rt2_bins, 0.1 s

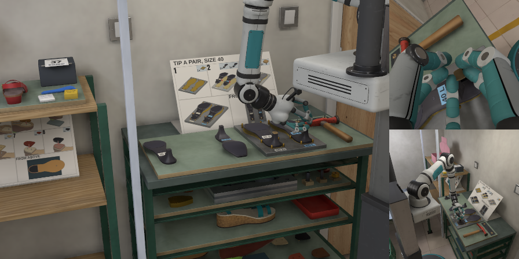R 401 -50 102, -22 -83 -51, 9 51 -86, 23, tips 0 -19 145, 15 -5 144, 14 14 145, -13 14 145, -15 -5 144. Base. Camera -843 1060 665, 83 -45 -34, -49 -87 -3

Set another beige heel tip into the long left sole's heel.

0 128 128 127 128 128 128 243 128 128 128 128 128 128 128 128 128 128 128 128 128 128 128 128 128 128
